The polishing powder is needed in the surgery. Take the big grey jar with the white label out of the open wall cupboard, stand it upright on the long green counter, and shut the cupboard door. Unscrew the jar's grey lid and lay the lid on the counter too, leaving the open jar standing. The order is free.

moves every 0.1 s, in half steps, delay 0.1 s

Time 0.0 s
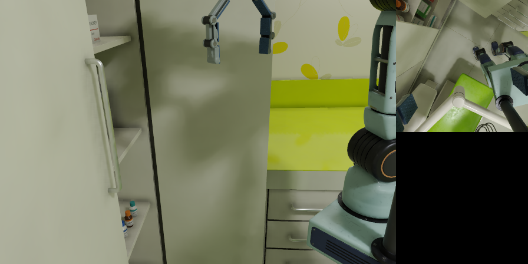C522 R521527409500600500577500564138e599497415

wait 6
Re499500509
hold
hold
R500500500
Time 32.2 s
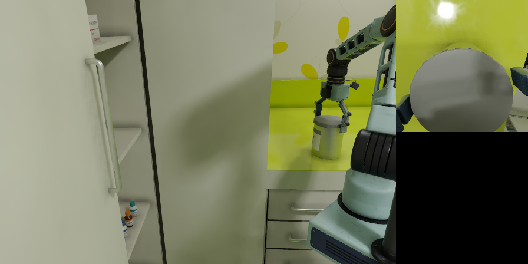C522 R629619546500600501533501406138e635518464

hold
hold
R501502502500500500460
R500502500500500500460
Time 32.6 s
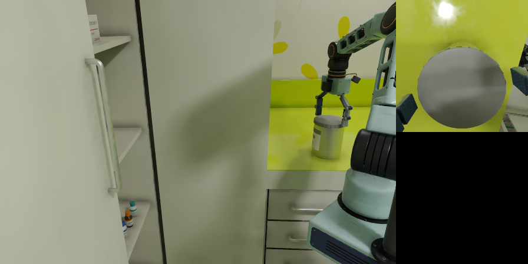C522 R629615546500600500533500406138e634517463

R500502500500500500460
R500502500500500500460
R502502499500500500490
R502502499500500500490
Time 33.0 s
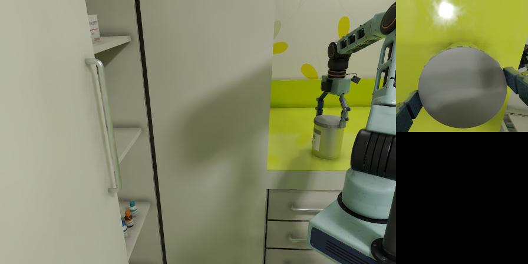C522 R629615546500600501533501406122e634517463

R502502499500492500490
R502502499499456498500
R502504499499418498500
R502504499500402500500e532514501
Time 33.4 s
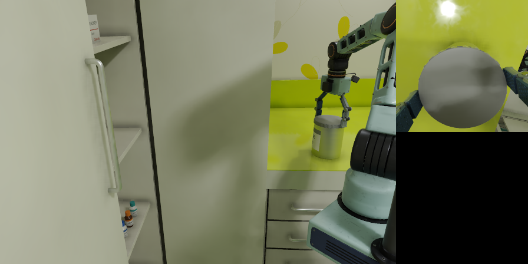C522 R629615546500600501540501408121e635517463

R501504497497398499500
R503504497499398498500
R501504497499398498500e532520501
R503504497499398498500
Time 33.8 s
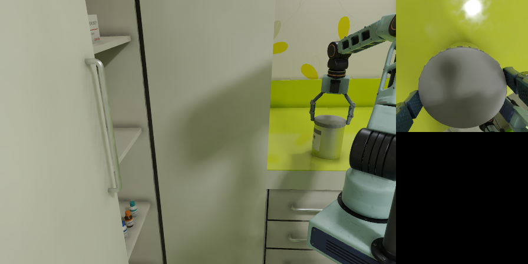C522 R629615546499600501595501469121e641520462

R504502499499394498500
R504502499499398498500e529520502
R504502499501398497500
R504502500501396497500
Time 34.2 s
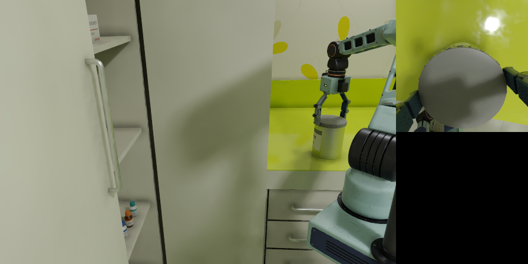C522 R628615546499600500589501546121e648525463

R504502500501398497500e529526502
R503502501502398499500
R503502501502396499500
R501502504502396499500e529526502
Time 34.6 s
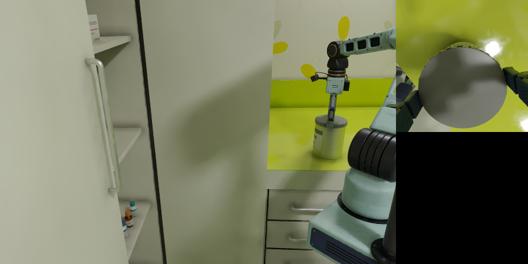C522 R629615545500600499530501595121e654530463

R501502504502398499500
R501502504503398501500
R499502503503398501500e526530501
R497502503503398501500
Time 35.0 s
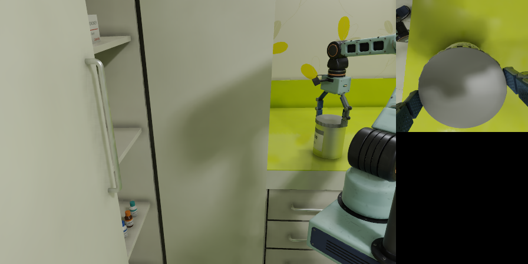C522 R629615545501600499452501588121e659535464

R497502503503398501500e524532501
R497502503503396501500
R496500501501404502500
R496486501501442502500
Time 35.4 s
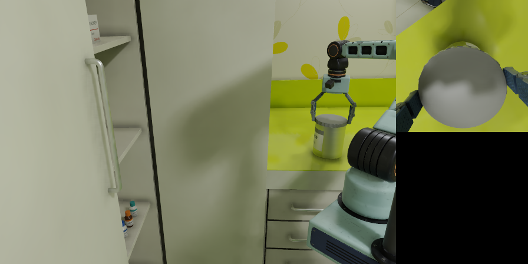C522 R630615546501600500404501528121e664542465

R494474502501480502500
R496480501
R498492501
hold
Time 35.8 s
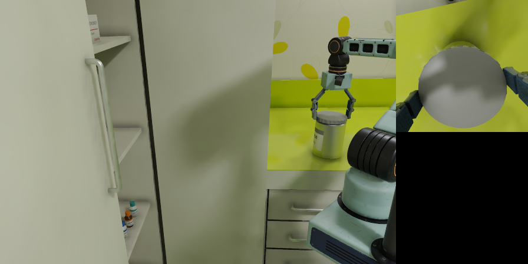C522 R629611546500600500400500502121e664542465

hold
R454488509500512500500e480496520
R410478517500524500500e456488541
R388480521499528498500e439484549
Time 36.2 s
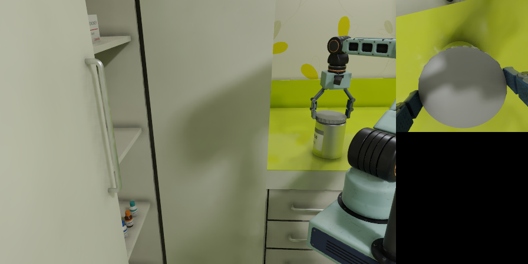C522 R626610546499600500400499506121e663542466

R391492518500528500500
R392502520501530502500
R396512518501532502500
R402530518501534502500
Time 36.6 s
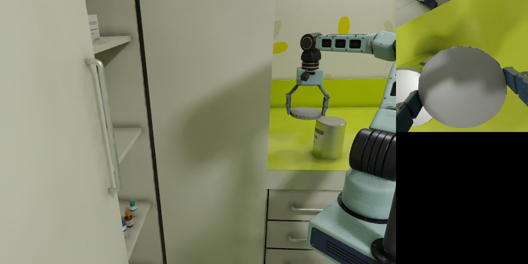C522 R602608550501600500404501528121e649539476

R418548516500536500500e455516539
R446570510500536500500e474526533
R464590507501536502500e488530526
R480604503501532502500e497534520
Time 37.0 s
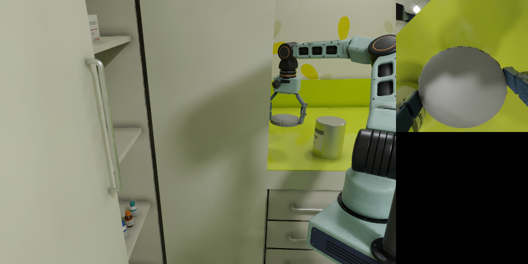C522 R584618554501600499415501553121e638542485

R490606502503526501500e503536518
R496600500503520501500e505536518
R497584499501514502500e504534516
R499566498500508500500
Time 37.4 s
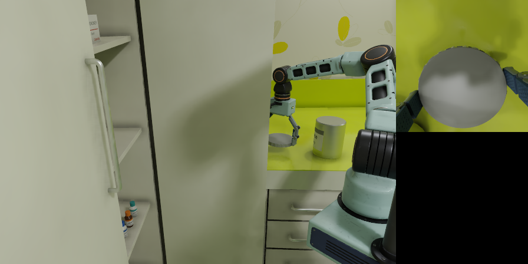C522 R581640554500600500428500570121e637550490

R500546500500504500500
R500522500
hold
hold
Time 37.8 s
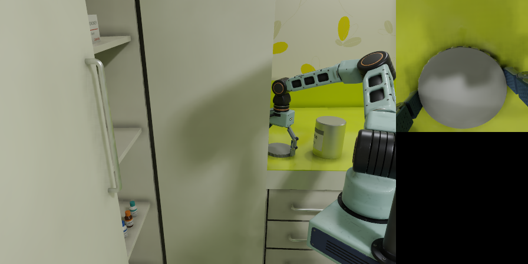C522 R581650554500600499432501573122e637554492

R501502502500500500500
hold
hold
hold
R500500500
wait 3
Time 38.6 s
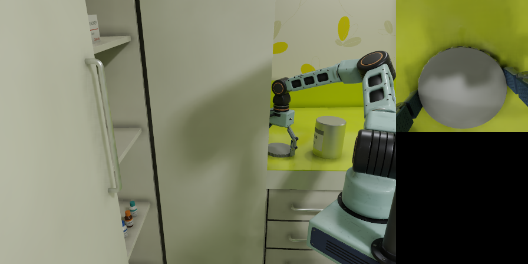C522 R580650554500600500432501573121e637554492

hold
R500500500500500500516
hold
hold
hold
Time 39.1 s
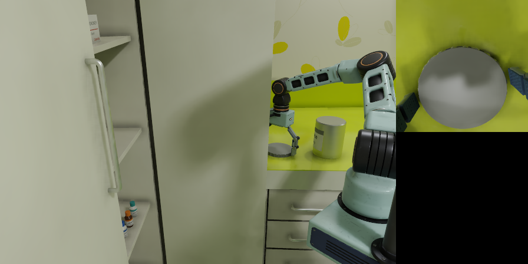C522 R580650554500600500432501573138e637554492

R495482498496500506500
R482448492489498515500
R463428482483498522500
R440430472480498525500
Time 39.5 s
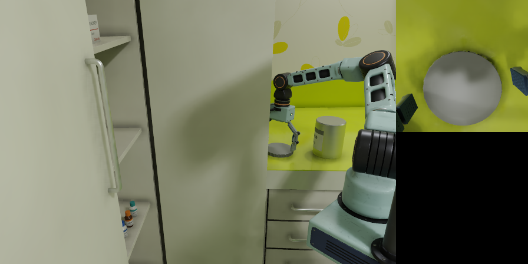C522 R578643553493600494431500572138e638553492

R425446467475496524460e486520514
R417460463475496524460e480528520
R412468459475496524460e478532521
R409474453475496524460e476534522
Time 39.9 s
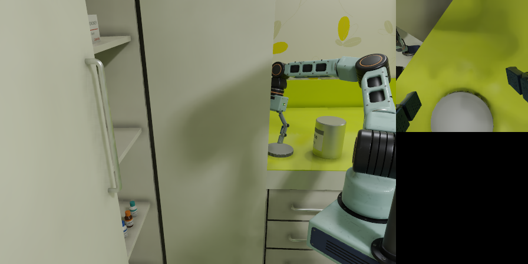C522 R561631545476594477429499571122e635556494

R409480451477498524460e477530519
R411484453478498521460e479532517
R413484446476498522460
R416486442479498523460
